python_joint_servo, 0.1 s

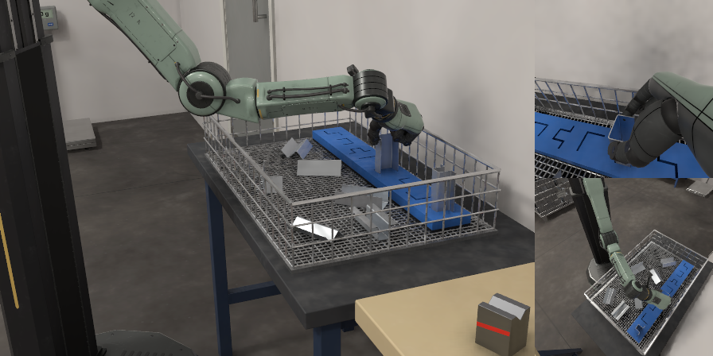R joints -2 31 64 48 -74 -16, 703 220 126, -28 57 -77, 89 45 0, 27, tips 19 24 148, 19 86 150, 8 54 76, -13 52 68. Torso joints 649. Base. Camera 709 -1371 644, -17 92 -36, 98 17 -4
arm.servo_j([-0.037, 0.544, 1.122, 0.835, -1.289, -0.278])
arm.gripper.move(0.027)
arm.move_thumb(0.019, 0.024, 0.148)
arm.move_index(0.019, 0.086, 0.150)
arm.move_middle(0.008, 0.054, 0.076)
arm.move_ring(-0.013, 0.052, 0.068)
torso.move(0.649)
base.move(0.000, 0.000, 0.000)

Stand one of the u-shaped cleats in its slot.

arm.servo_j([-0.037, 0.543, 1.127, 0.834, -1.291, -0.275])
arm.gripper.move(0.029)
arm.move_thumb(0.019, 0.023, 0.148)
arm.move_index(0.020, 0.087, 0.150)
arm.move_middle(0.008, 0.053, 0.077)
arm.move_ring(-0.013, 0.051, 0.068)
